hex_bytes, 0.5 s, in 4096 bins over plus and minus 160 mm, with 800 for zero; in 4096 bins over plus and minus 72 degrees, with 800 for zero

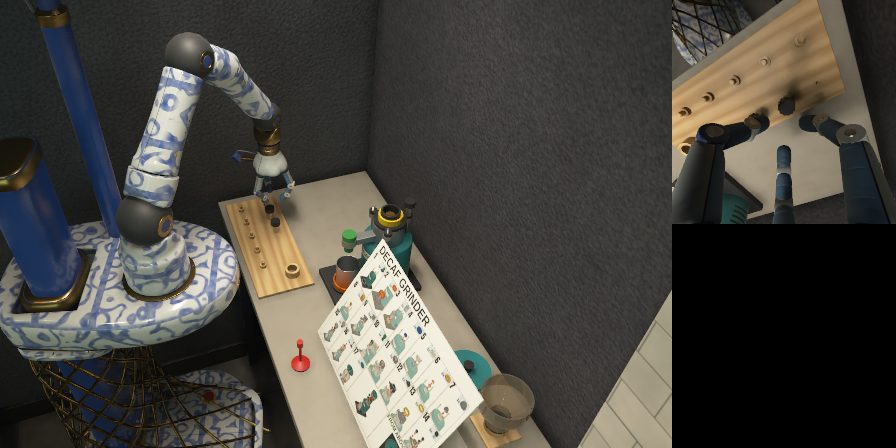R -155 1054 1283, 1 100 -1, 62 0 79, 39, tips 0 -27 146, 24 14 146, -24 14 146. Base. Camera 1957, 1 67 74, 100 -2 0

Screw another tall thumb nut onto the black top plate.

87B7F38CE8037FE7A1B9D800800800800800800800800800800800800
